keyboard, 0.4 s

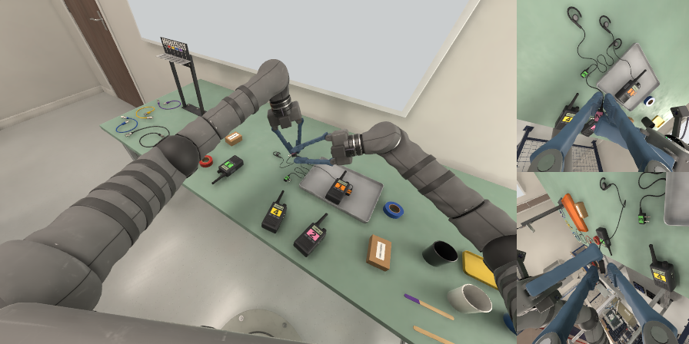R 131 446 482, -85 46 26, 29 82 -49, 19. L 128 460 524, 34 93 -12, 94 -35 -2, 3. Camera 625, 0 74 67, 100 0 0

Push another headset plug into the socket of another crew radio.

R> a1 x19 L> x3
